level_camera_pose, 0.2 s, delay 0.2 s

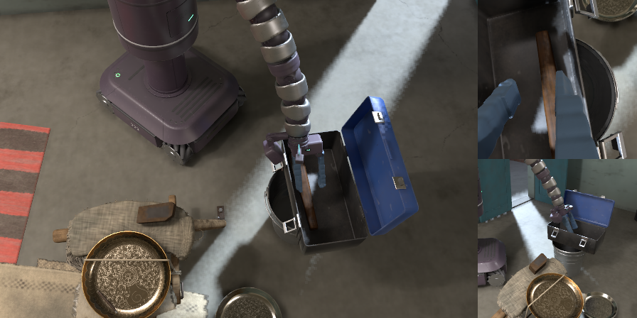R 222 1568 698, 13 87 -47, -99 7 -14, 56. Camera 1938, 1 89 45, 100 -1 0
R556892424513587453401507486056

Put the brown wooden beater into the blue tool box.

R553892416516586452401511487056
